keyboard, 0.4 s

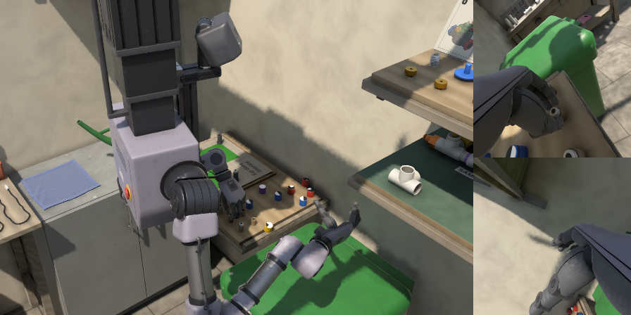R 293 1014 1225, -3 -21 98, 98 19 7, 96, tips 15 -12 123, 26 105 124, 5 106 125, -16 106 122, -40 102 103. L -21 1329 1554, 0 100 -1, -62 1 78, 20, tips 15 -29 124, 22 -65 125, 5 -64 125, -11 -40 65, -27 -38 59. Base. Camera 1385, 0 57 82, 100 0 0

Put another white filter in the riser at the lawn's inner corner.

L> f1 x8 thumb 0 -4 1 index 0 4 0 middle 0 5 0 ring 0 0 -1 little 0 1 1
